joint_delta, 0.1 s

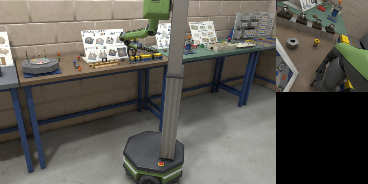R joints 4 31 70 -98 140, 327 -513 908, 10 -15 -98, -82 -57 0, 27, tips 15 17 124, 15 75 125, 6 44 72, -10 40 64. Torso joints 928. Base. Camera -142 1561 1472, 17 -90 -41, -98 -20 3

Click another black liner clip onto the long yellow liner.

R498502509492500484t502531491i504469490m500500497r500500497 B500500500
